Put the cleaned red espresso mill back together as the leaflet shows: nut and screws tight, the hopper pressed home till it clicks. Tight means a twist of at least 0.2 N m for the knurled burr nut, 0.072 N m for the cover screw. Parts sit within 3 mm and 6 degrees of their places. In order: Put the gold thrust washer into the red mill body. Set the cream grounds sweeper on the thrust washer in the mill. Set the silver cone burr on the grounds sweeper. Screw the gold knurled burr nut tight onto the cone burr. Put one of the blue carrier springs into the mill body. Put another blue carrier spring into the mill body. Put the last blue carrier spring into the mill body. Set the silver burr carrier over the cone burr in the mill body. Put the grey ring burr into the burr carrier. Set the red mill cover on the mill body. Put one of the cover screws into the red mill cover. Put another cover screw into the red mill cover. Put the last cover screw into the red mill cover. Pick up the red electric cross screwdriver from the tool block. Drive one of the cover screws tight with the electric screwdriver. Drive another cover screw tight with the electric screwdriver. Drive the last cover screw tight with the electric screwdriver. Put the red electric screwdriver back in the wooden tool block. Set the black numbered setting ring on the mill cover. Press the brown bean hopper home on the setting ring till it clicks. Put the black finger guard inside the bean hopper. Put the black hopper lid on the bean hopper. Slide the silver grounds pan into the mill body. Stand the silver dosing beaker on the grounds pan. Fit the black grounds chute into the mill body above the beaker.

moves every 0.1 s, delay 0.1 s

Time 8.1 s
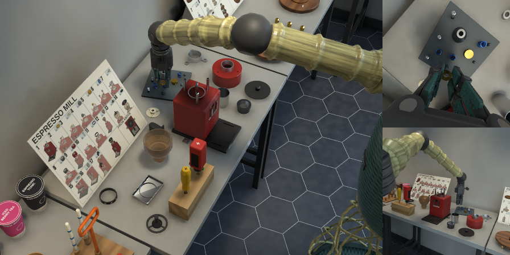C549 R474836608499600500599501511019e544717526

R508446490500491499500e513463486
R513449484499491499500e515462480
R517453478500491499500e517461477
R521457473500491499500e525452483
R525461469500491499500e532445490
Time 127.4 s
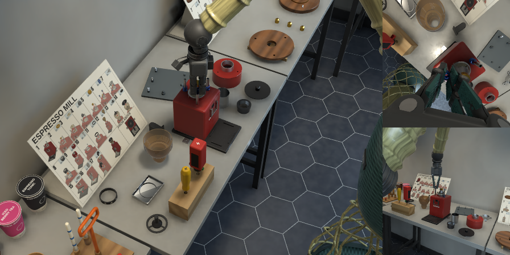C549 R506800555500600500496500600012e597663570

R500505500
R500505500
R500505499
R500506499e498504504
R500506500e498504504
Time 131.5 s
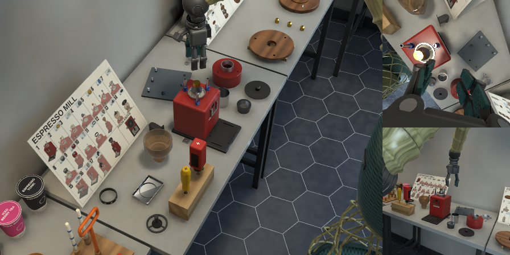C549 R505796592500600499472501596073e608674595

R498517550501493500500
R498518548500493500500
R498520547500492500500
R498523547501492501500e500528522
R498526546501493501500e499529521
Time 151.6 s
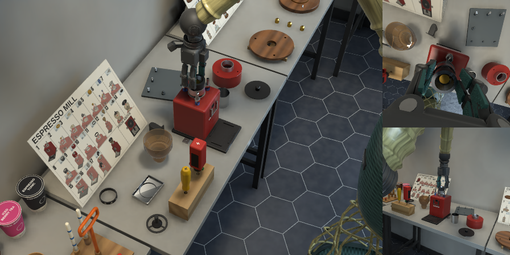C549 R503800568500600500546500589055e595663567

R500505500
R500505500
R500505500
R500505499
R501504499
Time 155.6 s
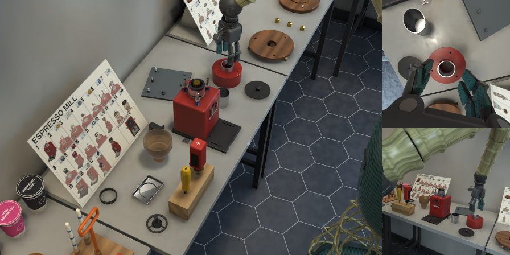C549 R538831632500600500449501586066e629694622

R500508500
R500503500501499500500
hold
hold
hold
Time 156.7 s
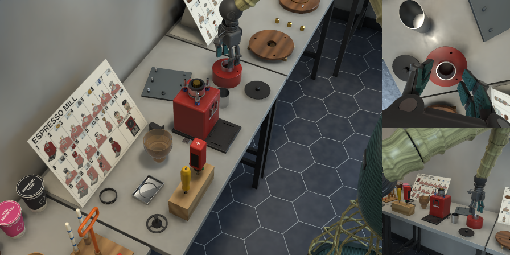C549 R538836632500600500448500585066e626695622

R499520500e493512504
R500517500e495511504
R501511499e496506502
R500504499
hold
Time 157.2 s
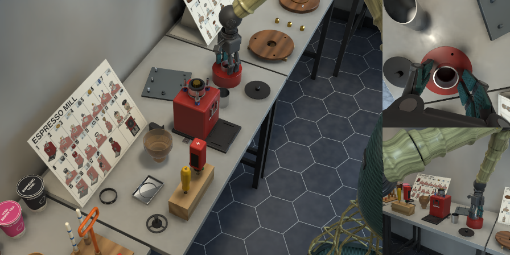C549 R538843632500600500448500585066e623700623

hold
R500499499500501500475
hold
R500499499500500500500
hold
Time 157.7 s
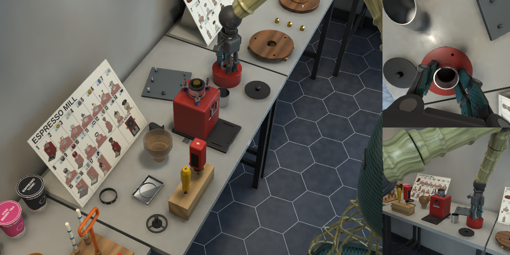C549 R538843632500600500448500586050e623700623

hold
hold
R500494499
R500487499500501500500
R499474497500505500500
R498462494500509500500
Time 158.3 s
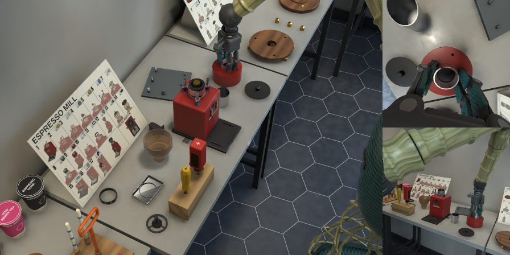C549 R538838632500600500451500587050e625696622

R495454488500512500500e510473487
R492451482500514500500e507471483
R489451476500514500500e502469479
R487452473500514500500e499469476
R486453471500514500500e497470475
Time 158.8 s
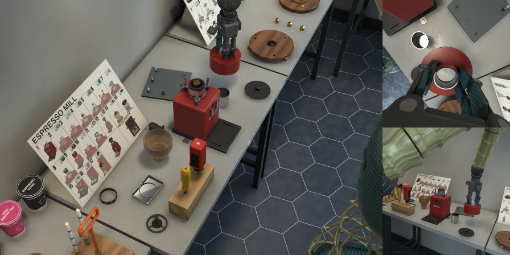C549 R533813622499600500474500597050e628680612

R486454470500514500500e497472474
R486454471500514500500e498473474
R486455471500514499500e498475473
R485456469500514500500
R483460465500515500500
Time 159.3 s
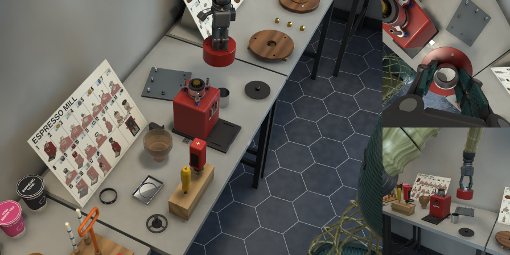C549 R525789606500600500500500600050e627666598

R481467460500515500500
R478475456500516500500
R477486453499515500500e477486467
R477494452499514500500e474491468
R477500453500514500500e473493467
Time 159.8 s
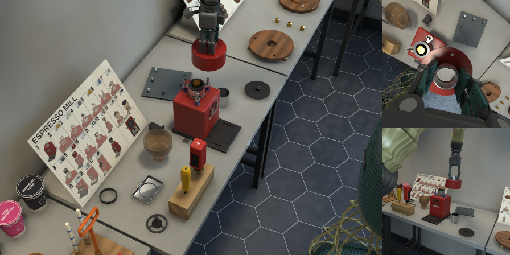C549 R514779583500600500529500596050e616656578

R478503457500513501500
R483508465500511501500
R488514475500509501500
R494518488499506500500
R498519497499502500500
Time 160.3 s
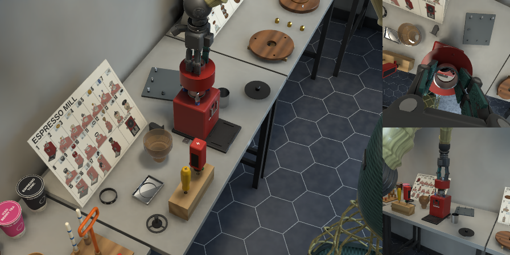C549 R506785566500600500546500589050e604656565

R500514501
R501508500
R501502499
hold
hold
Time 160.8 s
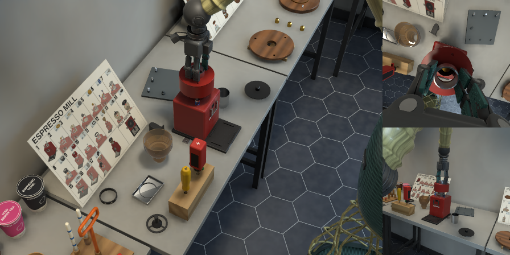C549 R505789566500600500546500589050e601658566

R500499500
hold
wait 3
R501500500
R501501499
R501502499
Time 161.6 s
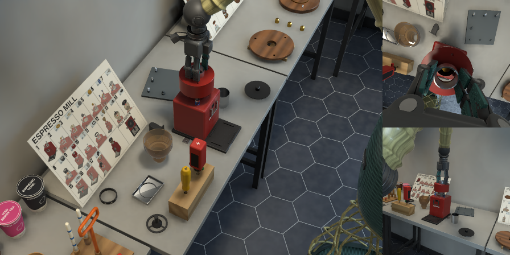C549 R506790567500600500546500589050e601658566

R500503499
R500504500
R500504500
R501503499
R501503499
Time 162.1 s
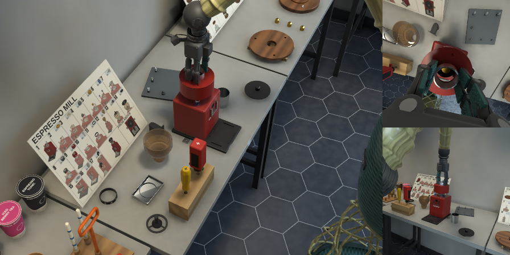C549 R506792567500600500546500589050e600659566

R500503499
R500504500
R500505500
R500505499
R500504499
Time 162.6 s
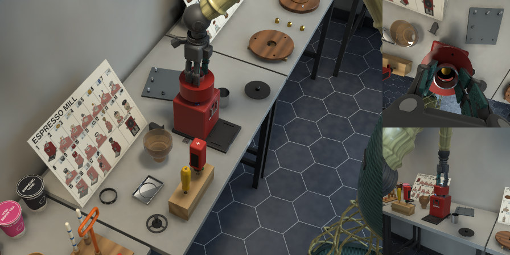C549 R506795567500600500546500589050e598660566

R500504499
R501504500
R501504500
R500504499
R500504499
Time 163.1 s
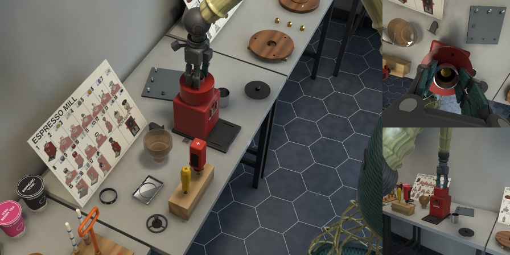C549 R506798567500600500546500589050e597661566

R500504499
R500502500
hold
hold
hold
R500501499500500500510
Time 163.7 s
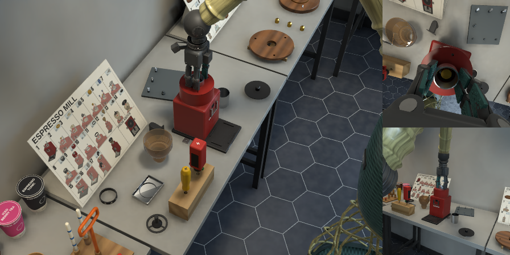C549 R506799566500600500546500589050e596661566

R500501499500500500507
hold
hold
R501500500
hold
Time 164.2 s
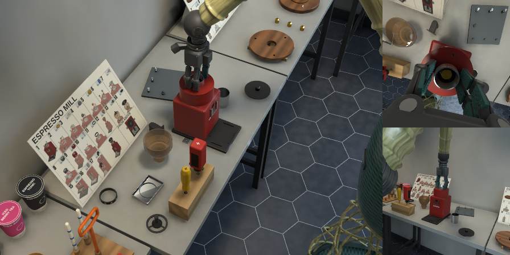C549 R506800566500600500546500589057e596661566

hold
hold
R500494499e504499502
R500487500500501500500e507496501
R499476501500504500500e511491497
R497470503500508500500e512488494
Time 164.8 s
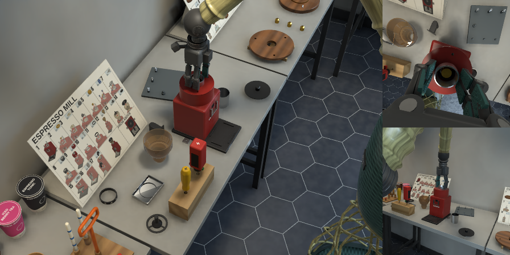C549 R506796567500600500547500588057e599660566

R490474510500513500500e504494494
R481485520500517500485e492503496
R471502530500518500500e480515500
R467517535500517500500e470525504
R465525536500517500500e466530506
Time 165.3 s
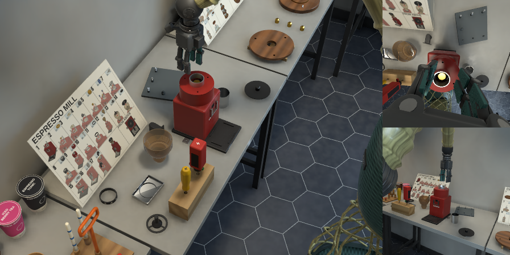C549 R496789577500600500569500572042e593664565

R466527535501517500500e466532507
R468530533501518501500
R470534531501518501500
R472538529501517501500
R473540527501517501500
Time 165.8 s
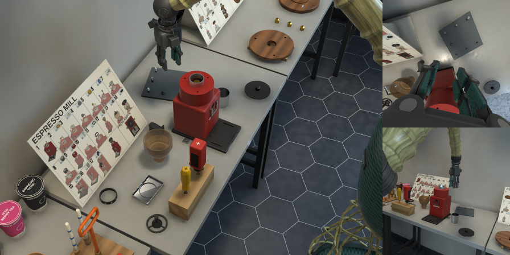C549 R479805595501600500589499545042e574683568

R475542526500517501500
R475543526500517501500
R476542525501516501500
R477540523501516501500
R482536519501514501500
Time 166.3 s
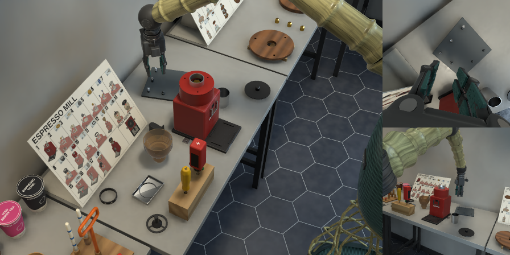C549 R466828609501600499599499516042e560709571

R487533515501512501500
R491528509501510502500
R495524504500508502500
R498516501500505501500
R500509500501503500500
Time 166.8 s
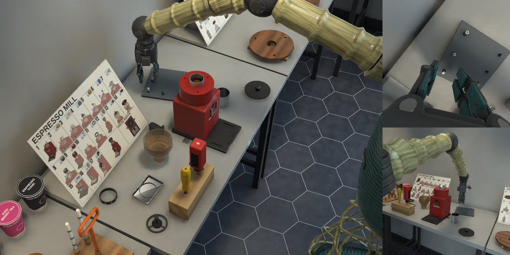C549 R460843615500600499600500496042e555724572

R500504499
hold
hold
hold
hold
hold
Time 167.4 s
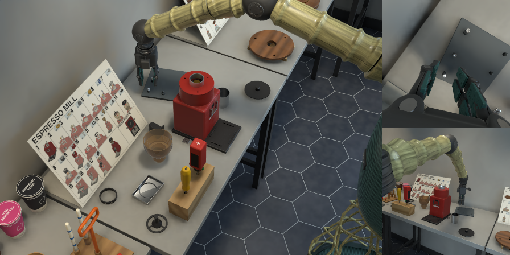C549 R460845615500600500600500494042e554725571

hold
R500502500500500500487
R500507499
R500512499
R499515499e500511504
R500513500e500510505
R500508500e500506502
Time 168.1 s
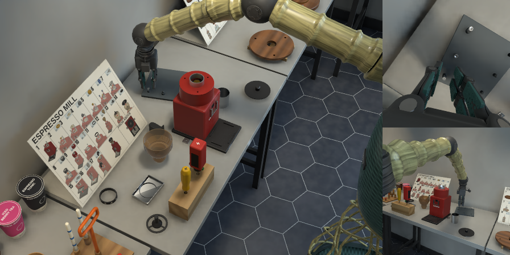C549 R460850615500600500600500494029e554729572

R500502500e500502501
Re500501501
hold
R500500500500500501471
hold
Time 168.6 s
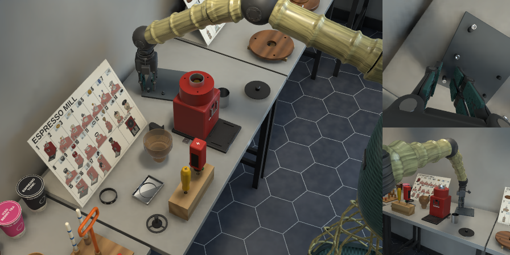C549 R460852615500600500600500494029e554730573

R501499499
hold
hold
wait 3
R500494500
R501487499
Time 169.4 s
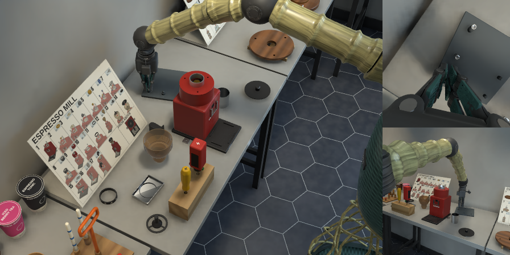C549 R460852615499600500600501494007e554729573

R503475498500503500500
R507466495500506499500
R514458490499508499500
R521455485499509499500
R525453483500510500500
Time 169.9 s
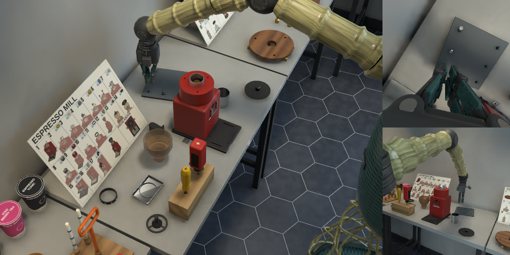C549 R464836612499600500599501485007e559710570

R526453482500510499500
R526453483500510499500
R526454483500510499500
R526454483500510499500
R526454482499511499500
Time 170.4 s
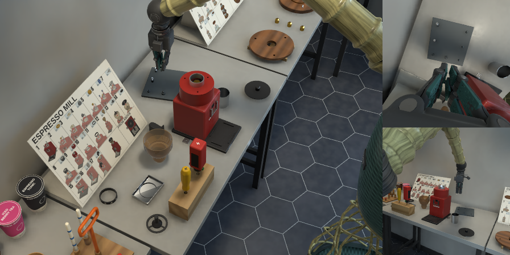C549 R479808602499600500594501465007e571682560

R529458479499511499500
R533463477500511499500e528460477
R538472474500511499500
R542481471500511499500
R543491471500511499500
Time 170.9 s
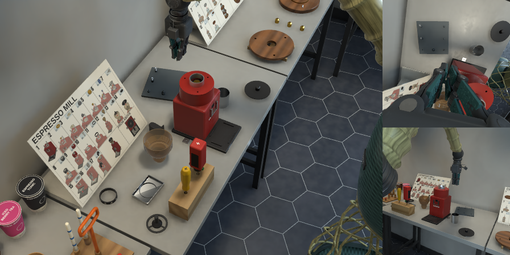C549 R495792591499600500586501449007e586661546

R541498471500510499500
R536501474499508499500
R531502479499507499500e516485486
R524504484500506499500e511490490
R517507489500505500500e505495492
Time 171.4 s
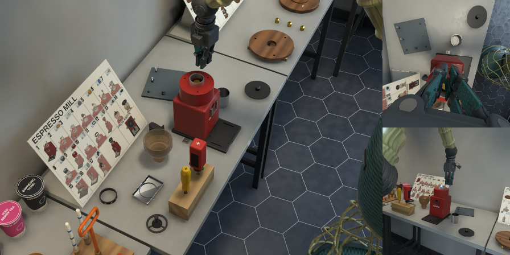C549 R515791578500600500576500436007e595651536

R508507493500503500500
R503507497500502500500
hold
hold
hold
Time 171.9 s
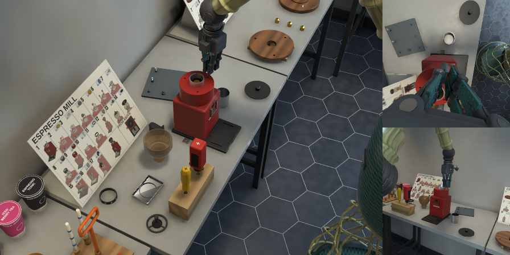C549 R518794575500600500574500432007e595651534

hold
hold
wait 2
R500500499
R500501499
R500503499
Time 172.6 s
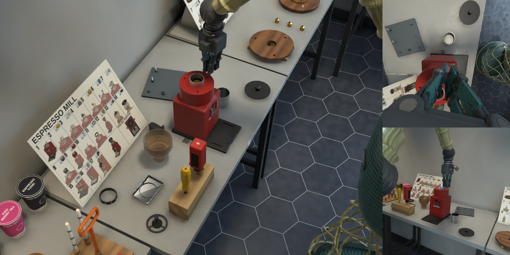C549 R518794575500600500574501432007e595651534

R500504499
R500505499
R500505500
R500504500
R500504500
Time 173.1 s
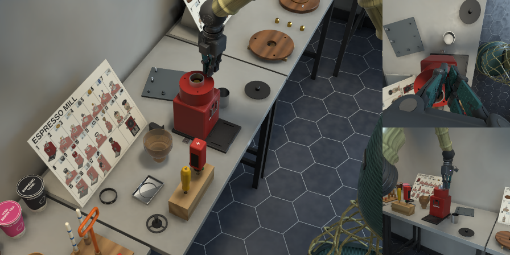C549 R518796575500600500574500432007e593652535

R500504499
R500505499
R500505500
R500505500
R500504499
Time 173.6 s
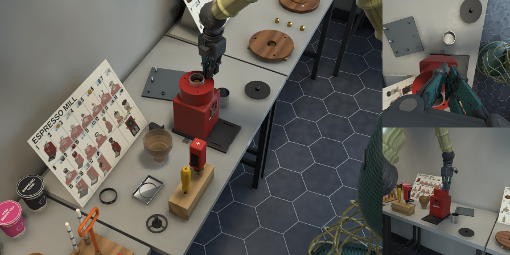C549 R518799575500600500574501432007e592654535

hold
hold
hold
hold
hold
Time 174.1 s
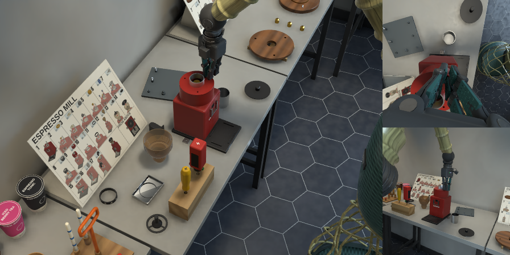C549 R518800575500600501573501432008e592654535

hold
hold
hold
R500499499499500500510
R500499499499500500508
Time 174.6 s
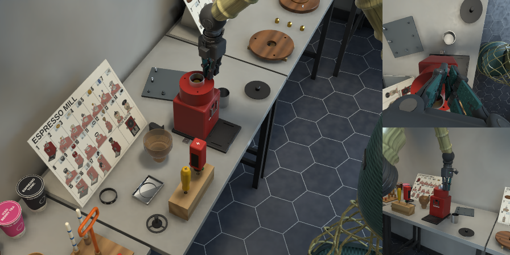C549 R518800575500600500574500432008e592654536

hold
R500500500
hold
hold
hold
R500494500
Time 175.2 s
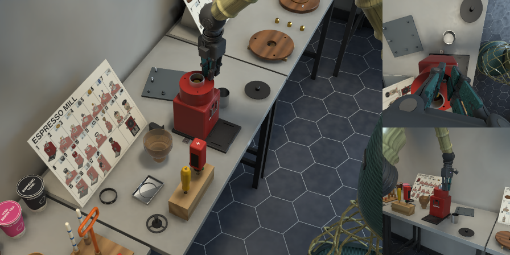C549 R518800575500600500574500432016e592654536

R502489501
R507485509500498499500
R511487519500495499500
R504500530500494500500
R492516536500493500526
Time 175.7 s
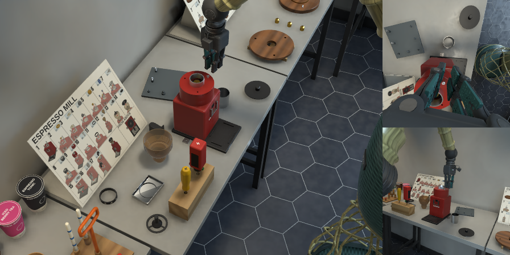C549 R520796585500600500578500438016e596652541

R477526535500493500500
R466528531500494500500
R462526528501494500500e470535528
R461526527501494500500
R460527527500494501500
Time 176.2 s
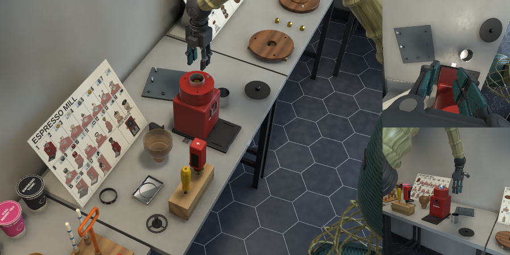C549 R504809600501600499584499446042e581669557

R460528527500494501500
R460528528501493501500
R461527527501493501500
R460527527500494501500
R460527527500494501500
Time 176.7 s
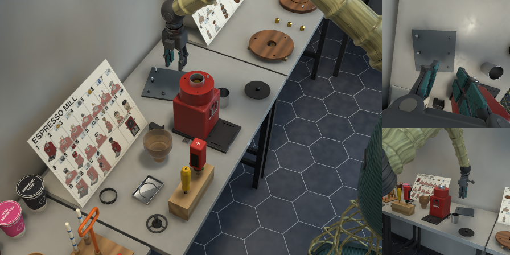C549 R483824615501600499590498457042e567694569

R462527526501494501500
R464526523501494502500
R469525519500495502500
R476524515500496501500
R485523509501496501500
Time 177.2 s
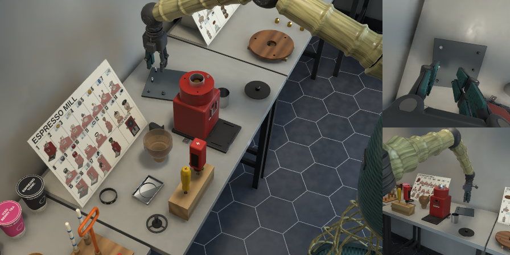C549 R467838628501600499594498466042e558722576

R491520504501497501500
R496514500
R499508499500499501500
hold
hold
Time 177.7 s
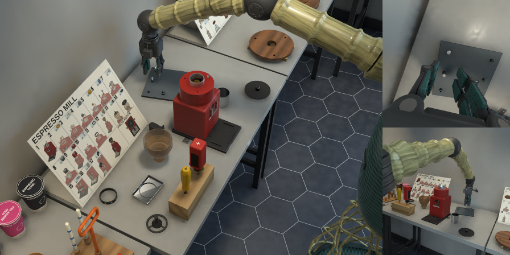C549 R464845629501600499595499469042e556729577

R499499499
hold
hold
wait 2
R500503500500500500487
R500507500
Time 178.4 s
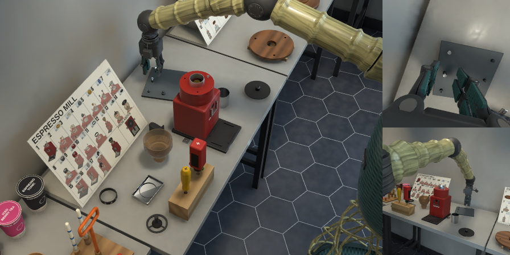C549 R464845629500600499595499469042e556730577

R500512499
R500514499
R501513499
R501508500501499501500
R500503500
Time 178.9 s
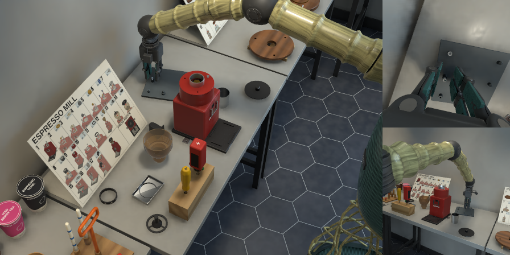C549 R464852629501600499595499469029e555734577

R500499499500500500500
R500499499
hold
hold
R500499500500500500471
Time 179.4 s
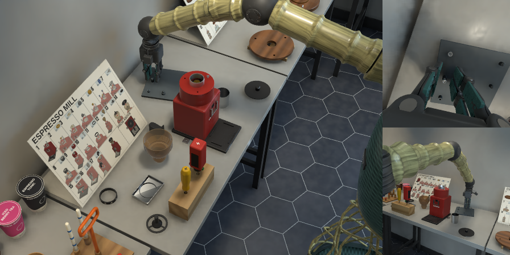C549 R464852629500600500595500469029e555734577

hold
hold
hold
hold
hold
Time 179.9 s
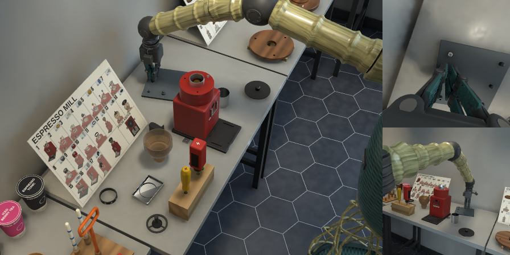C549 R464852629500600499595500469008e555734577

R500494499
R501488499
R501477498500496500500
R503468495500491500500e508474503
R506461489500487500500
R511458482500484500500
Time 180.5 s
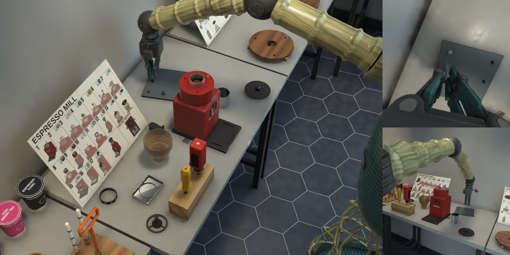C549 R465842628500600500597500478008e558722577

R514460473500482499500
R517463466500482499500
R519466463500482499500
R520466463500482499500
R520466463500482499500
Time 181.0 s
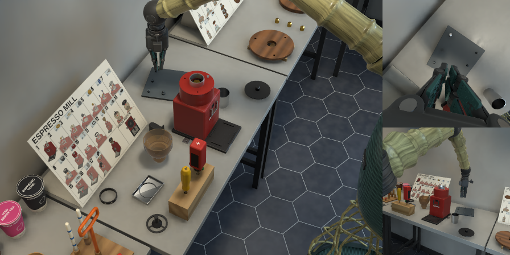C549 R474820610499600500599501514008e568695571

R520466463500483499500
R520467463500483499500
R520467463499482499500e525465492
R520467463499482499500e526468494
R520467463500483499500e525470492
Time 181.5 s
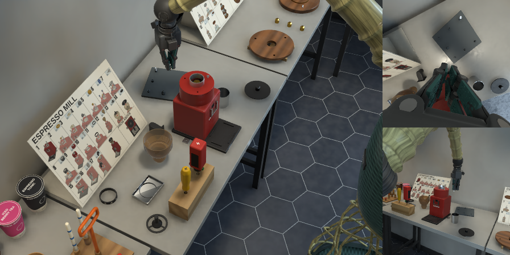C549 R483804593499600500591501542008e581674566

R518469465500483499500e524472491
R517472467499484499500e521477493
R513483474499486499500e515485496
R509495483500489499500e508494500
R505505490500491499500e502500503
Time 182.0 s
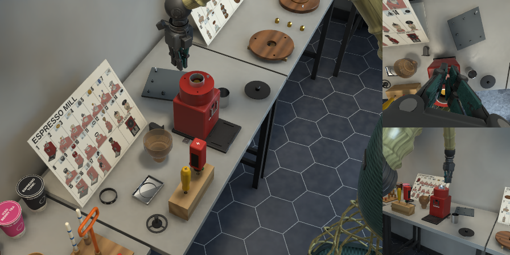C549 R492790576499600500574500568008e591664562

R502510494500493499500
R501510497500495500500
R500507499500497500500
hold
hold
